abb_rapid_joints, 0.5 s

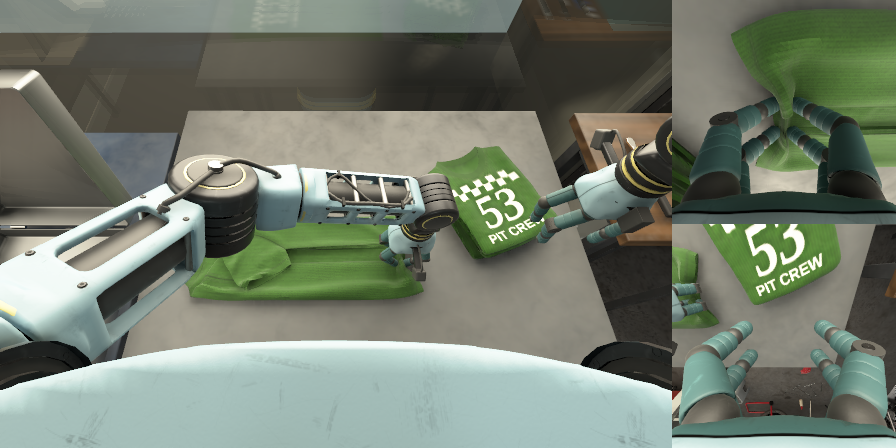R joints 71 97 -81 131 85 -80 125, 331 -364 200, 0 1 -100, 0 -100 -1, 64, tips 18 -40 131, 19 39 131, -19 39 131, -19 -40 131. L joints 61 -15 -103 61 67 -75 -7, 353 -138 15, 0 3 -100, 0 100 3, 8, tips 19 14 129, 19 -10 129, -19 -11 129, -19 11 129. Torso joints 780. Base. Head 0 64. Camera 114 -2 659, 43 0 -90, 0 -100 0
T_ROB_R: MoveAbsJ [70.5,96.8,-81.2,131.0,84.9,-80.2,124.6], vmax, fine, tool0;
T_ROB_R: g_MoveTo 63.6;
T_ROB_R: Set_thumb [18.1,-40.3,131.3];
T_ROB_R: Set_index [18.6,39.5,131.2];
T_ROB_R: Set_middle [-18.6,39.5,131.0];
T_ROB_R: Set_ring [-18.6,-39.5,131.1];
T_ROB_L: MoveAbsJ [60.7,-15.2,-103.4,60.8,66.7,-74.5,-6.8], vmax, fine, tool0;
T_ROB_L: g_MoveTo 7.9;
T_ROB_L: Set_thumb [18.5,13.6,129.4];
T_ROB_L: Set_index [18.6,-10.4,128.8];
T_ROB_L: Set_middle [-18.6,-11.4,129.1];
T_ROB_L: Set_ring [-18.6,10.7,128.8];
Set_torso [780.1];
Set_base [0.0,0.0,0.0];
Set_head [0.0,64.2];

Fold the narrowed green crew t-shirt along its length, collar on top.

T_ROB_R: MoveAbsJ [70.5,96.7,-81.2,130.8,84.9,-80.3,124.5], vmax, fine, tool0;
T_ROB_R: g_MoveTo 63.9;
T_ROB_R: Set_thumb [18.2,-40.4,131.3];
T_ROB_R: Set_index [18.6,40.3,131.2];
T_ROB_R: Set_middle [-18.6,40.3,130.9];
T_ROB_R: Set_ring [-18.6,-40.3,131.1];
T_ROB_L: MoveAbsJ [60.4,-15.4,-103.5,60.2,66.6,-74.2,-7.0], vmax, fine, tool0;
T_ROB_L: g_MoveTo 0.0;
T_ROB_L: Set_thumb [18.5,-4.8,120.7];
T_ROB_L: Set_index [18.6,15.7,114.0];
T_ROB_L: Set_middle [-18.6,16.8,113.4];
T_ROB_L: Set_ring [-18.6,-16.3,113.7];
